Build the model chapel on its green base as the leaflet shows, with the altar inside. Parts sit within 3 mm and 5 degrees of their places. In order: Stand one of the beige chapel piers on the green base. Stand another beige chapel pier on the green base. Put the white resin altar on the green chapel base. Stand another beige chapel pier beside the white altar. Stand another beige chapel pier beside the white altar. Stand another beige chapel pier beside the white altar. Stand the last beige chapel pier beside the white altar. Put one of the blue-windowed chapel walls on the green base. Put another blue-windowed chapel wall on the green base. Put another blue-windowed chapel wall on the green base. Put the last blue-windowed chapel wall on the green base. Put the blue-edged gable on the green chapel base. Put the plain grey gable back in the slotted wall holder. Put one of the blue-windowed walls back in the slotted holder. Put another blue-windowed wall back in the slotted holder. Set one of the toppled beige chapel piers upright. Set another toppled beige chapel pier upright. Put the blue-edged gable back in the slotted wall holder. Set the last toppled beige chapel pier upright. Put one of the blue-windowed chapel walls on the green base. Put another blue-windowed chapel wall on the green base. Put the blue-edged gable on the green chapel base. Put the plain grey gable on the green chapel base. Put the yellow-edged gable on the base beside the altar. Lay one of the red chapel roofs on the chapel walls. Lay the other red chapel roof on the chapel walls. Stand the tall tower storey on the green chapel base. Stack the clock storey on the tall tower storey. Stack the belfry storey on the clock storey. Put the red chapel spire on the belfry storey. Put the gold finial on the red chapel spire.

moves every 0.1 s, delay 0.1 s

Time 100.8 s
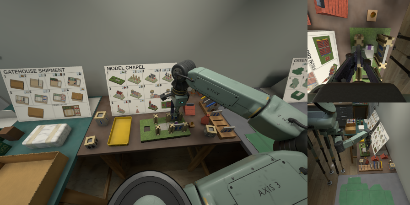C543 R529606340501600501514501401006e582554267 E495543

hold
hold
hold
hold
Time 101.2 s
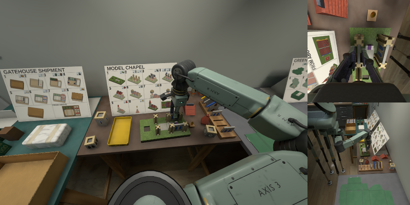C543 R529606340501600501514501401016e582554267 E495543

hold
R500498500
R500492500
R502483500500500500503
R504472499
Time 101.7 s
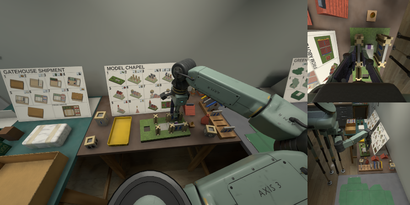C543 R529604340501600501514501401016e582554267 E495543

R516472496500501500500
R533483491
R547496486
R552501485499501500500
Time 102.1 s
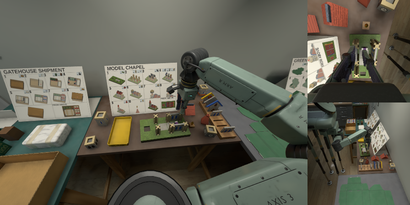C543 R539595338501600501513501401019e582551262 E495543

R552503485499502500500
R552504486e504505468
R553505485500501500500e499493466
R551504486500501500500e498493471
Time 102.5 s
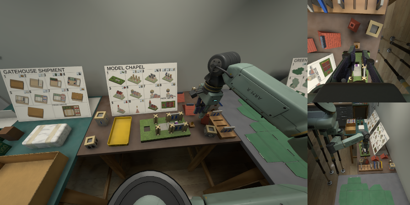C543 R560596331500600501511501401019e585555248 E495543

R553503485
R553503486500501499500
R550504486500502499500
R543505487
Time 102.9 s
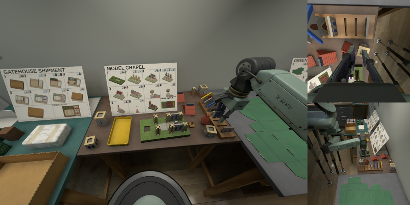C543 R582598325500600501510501400019e585555237 E495543

R534506490
R524508494
R513509497
R506509499
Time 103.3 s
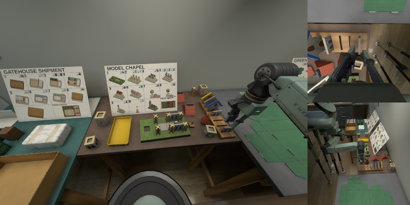C543 R595600321500600501509501400019e586558233 E495543

R502506499
R500504500
R500502500
R500502500
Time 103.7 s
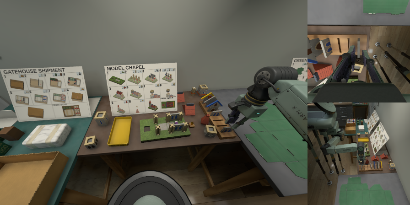C543 R596603321500600501509500400019e586560233 E495543

R500501500
hold
hold
R500505500
R500510500500501500500
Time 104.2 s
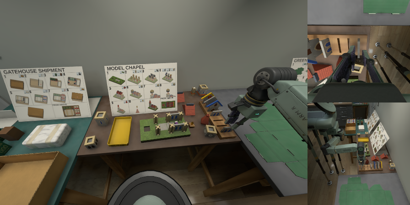C543 R596603321500600501509501400019e586560233 E495543

R500516500
R500517501
R500513500
R500506500
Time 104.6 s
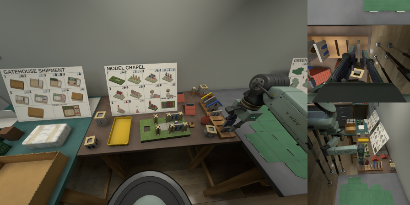C543 R596609321500600500508500400019e586563232 E495543

hold
hold
R500500500500500500481
hold
hold
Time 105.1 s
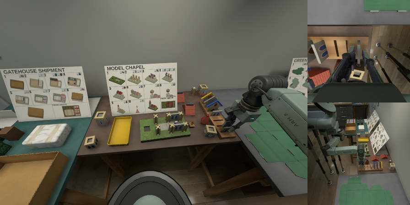C543 R596610321500600500508500400019e586564232 E495543

hold
hold
hold
hold
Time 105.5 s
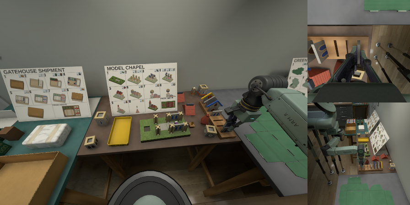C543 R596610321500600500508500400006e586564232 E495543

hold
R500495500
R500490500
R500485500
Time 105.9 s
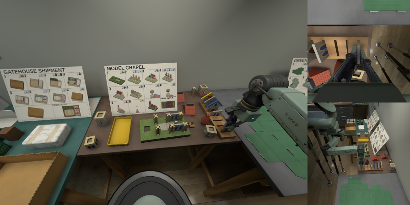C543 R596609321500600501508500400006e586563232 E495543

R499482500
R495474500
R487468500
R470472500499499500500
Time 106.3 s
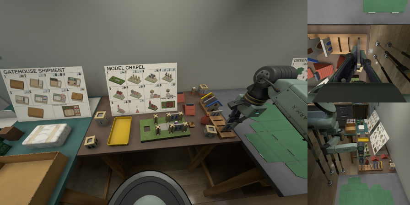C543 R594600321500600501508501400006e586559233 E495543

R454480500
R445486500
R443488499500499501500
R442489499e495484505
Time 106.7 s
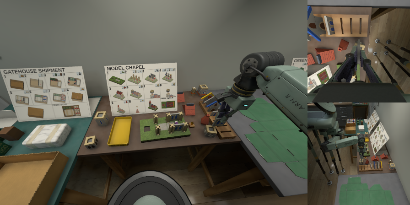C543 R576592321501600500509500400006e584553234 E495543

R441489499500499501500
R441489499500499501500
R441490499
R442493499500499501500e498493524
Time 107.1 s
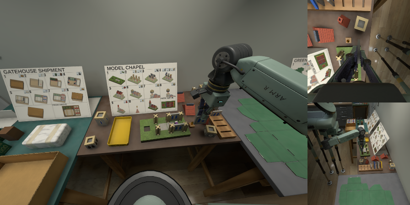C543 R552587321501600500511500401006e582546237 E495543

R442494500e500498531
R443494500500499501500e498497534
R443494499499499501500e497499540
R454499499500499501500e496500534
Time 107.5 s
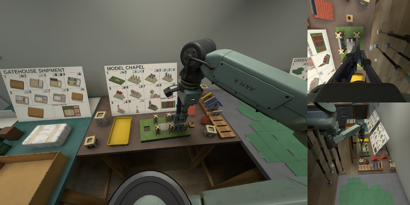C543 R528584321501600500512500401006e581543248 E495543

R465504500500499501500
R479508500
R488510500
R496510500
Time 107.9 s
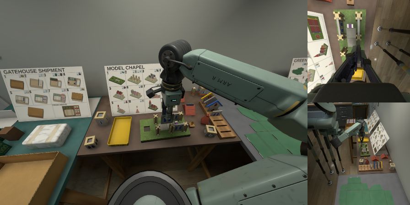C543 R515586321501600500513500401006e579542259 E495543

R499507500
R500504500
R500503500
hold
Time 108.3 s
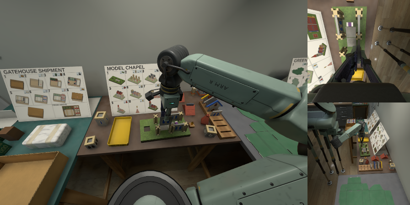C543 R514589321500600500513500401006e580543260 E495543

R500501500
hold
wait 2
R500502500
R500504500500499500500
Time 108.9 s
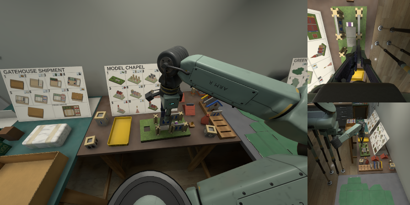C543 R514590321500600500513500401006e580543260 E495543

R499505500
R499505500
R500505499
R500506500
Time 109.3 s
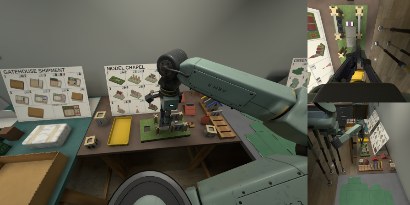C543 R514592321500600500514500401006e580544261 E495543

R500511500
R500516500
R500519500
R500520500
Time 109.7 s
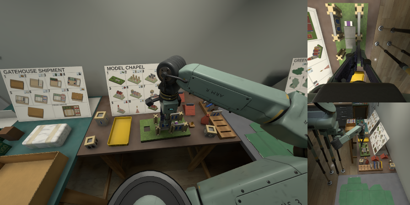C543 R514597320500600500514500401006e581546261 E495543

R500519500
R500517500
R500512500
R500508500
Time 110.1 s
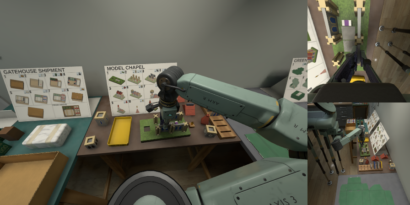C543 R514605321500600500514500401006e582549261 E495543

hold
hold
hold
R500501500500500500510
hold
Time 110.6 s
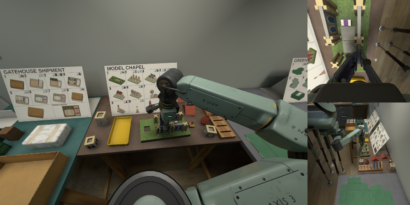C543 R514606321500600500514500401006e582550261 E495543

hold
hold
R500496500
R500491500
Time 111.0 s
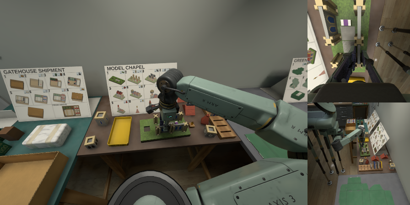C543 R514606321500600500514500401016e582550262 E495543

R502482500
R505471501
R517470506
R534478513e502499486
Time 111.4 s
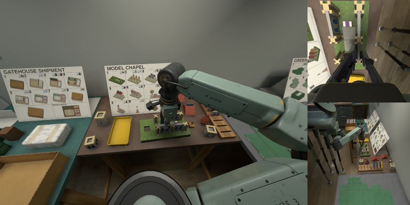C543 R515599321500600500514500401016e582548260 E495543

R547489518500501500500
R553493519
R553495519500501499500
R553495519500501499500
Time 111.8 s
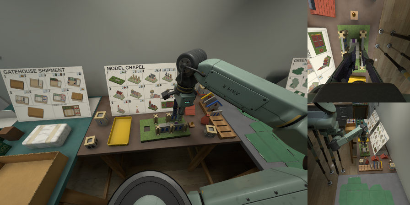C543 R532592327500600500513500401016e583550255 E495543

R552495519500501499500
R552495519500502499500
R553495519e498493499
R552496519500501499500e495485499
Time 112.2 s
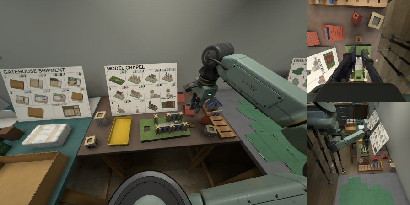C543 R554590335500600500511500401016e584553253 E495543

R553495519e496490504
R552495519501501499500e498498511
R552497520e499503515
R551500520501501499500e498503519
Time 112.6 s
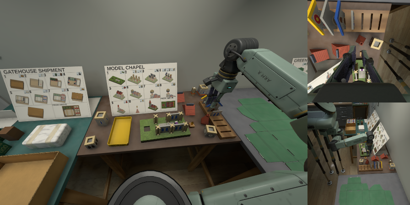C543 R576588342499600500510500400016e583550255 E495543

R543511516500501499500
R526527510
R513535505
R504529502501500499500
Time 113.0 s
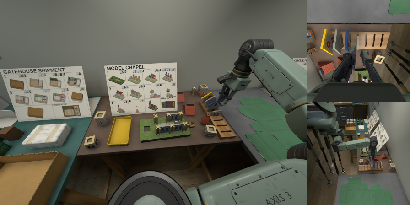C543 R592592348499600499508499400016e583553261 E495543

R501520500
R500513501
R500508501
R499505500
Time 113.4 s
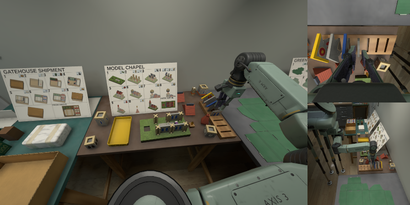C543 R594601349500600500508500400016e585558260 E495543

R499503500
hold
hold
hold
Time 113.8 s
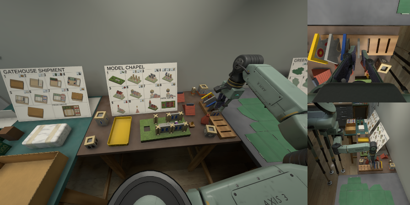C543 R594603349500600500508500400016e585558260 E495543

R500505500
R500510500
R500515500
R500516500
R500512500
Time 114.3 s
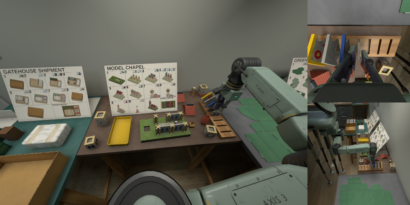C543 R593606349500600500508500400016e585560260 E495543

R500506500
R500502500
hold
R500500500500500500484
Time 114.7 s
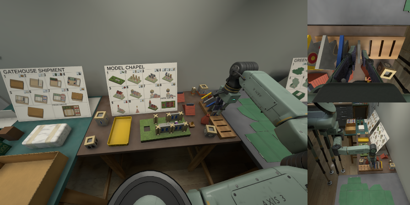C543 R594610349500600500508500400016e586562260 E495543

hold
R500500500
hold
hold
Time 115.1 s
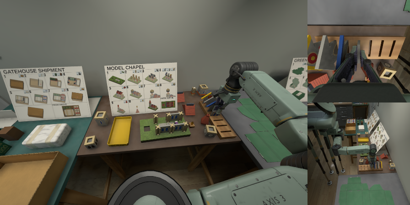C543 R594610349500600500508500400006e586562260 E495543

hold
hold
hold
R500496500
R500490500
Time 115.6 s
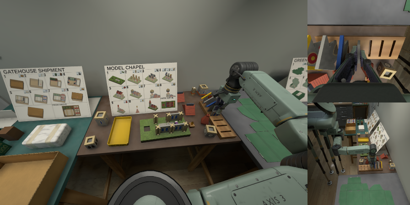C543 R594610349500600500508500400006e586562260 E495543

R500485500
R500481500
R500473500
R500463500
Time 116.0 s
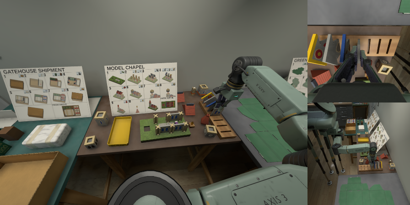C543 R594603349500600500508500400006e585559260 E495543

R500453500
R498447500
R488450499
R476459497
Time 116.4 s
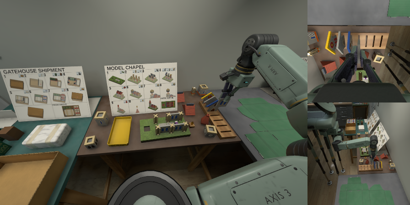C543 R593583349500600500508500400006e582550262 E495543

R461478495
R449495493500499500500
R445505492
R444506492499499501500
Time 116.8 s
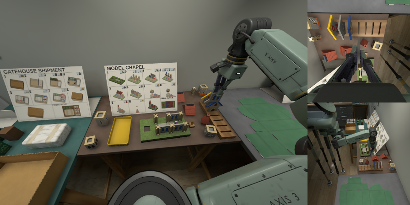C543 R576576347501600501509501400006e580544261 E495543

R444506492
R442507492500499501500
R442507492500499501500e499501507
R443506492
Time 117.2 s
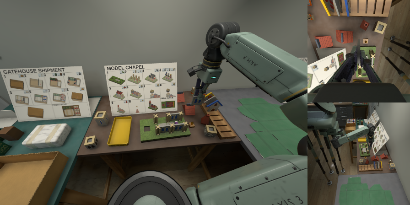C543 R552578343501600501510500401006e579543261 E495543

R444506492500499501500e497502516
R442506492e496501519
R444506492500499501500e493497520
R448507493499499501500e490492519
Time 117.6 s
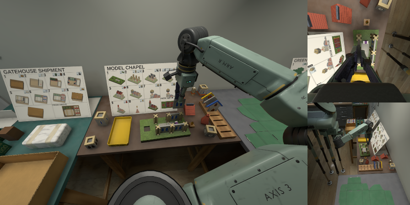C543 R529581340501600501512501401006e578543267 E495543

R459509494
R471512496
R483513498
R492512499
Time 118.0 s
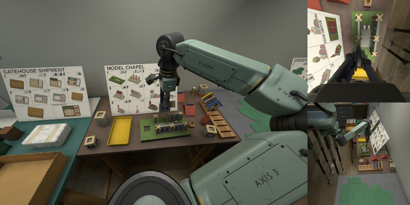C543 R513585338501600500512500401006e574540273 E495543

R497509500
R499507500
R499505500
hold
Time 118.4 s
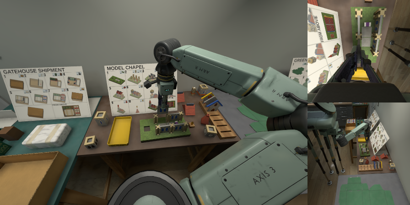C543 R512588338500600500512500401006e575541275 E495543

R500501500
hold
R500501500
hold
R500500500
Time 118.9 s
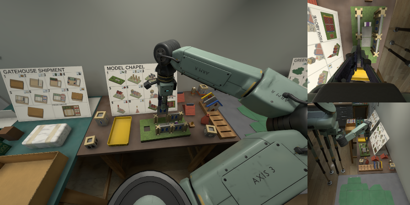C543 R512589338500600500512500401006e575542275 E495543

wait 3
R500502500501499500500
R500504499
R500505499
R500505500
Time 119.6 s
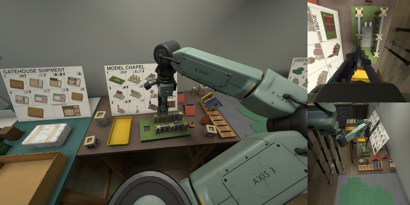C543 R512590338500600501513501401006e575542274 E495543

R500505500
R500506500
R500511500
R500516500
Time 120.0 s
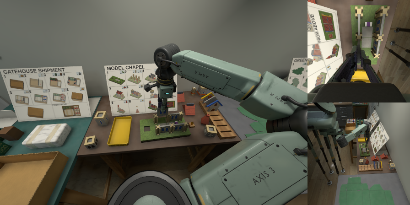C543 R512592338500600501513501401006e576543274 E495543

R500520500
R500520500
R500518500
R500516500
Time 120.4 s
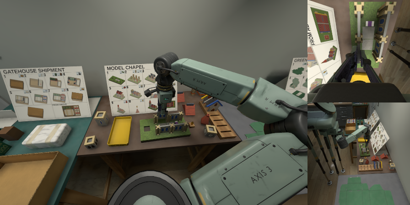C543 R512600338500600501513501401006e577546275 E495543

R500512500
R500509500
R500504500
hold
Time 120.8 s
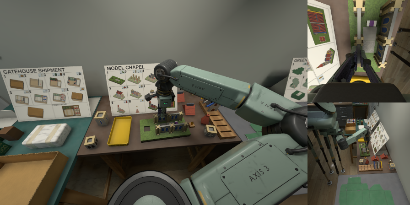C543 R512605338500600501513501401006e578549276 E495543

hold
R500501500500500500510
hold
hold
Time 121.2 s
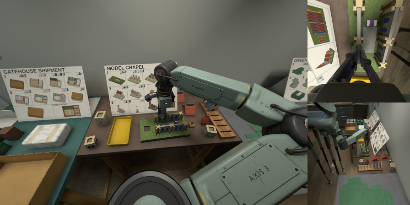C543 R512606338500600501513501401009e578549275 E495543

hold
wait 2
R500496500
R500491500
R502482500500500500503
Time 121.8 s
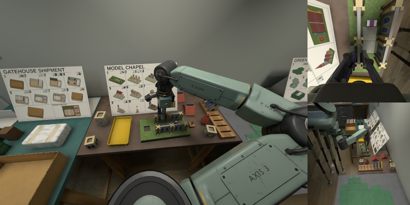C543 R512605338500600501513501401016e578549275 E495543

R505472501
R517470504
R535479509
R549489513500501500500
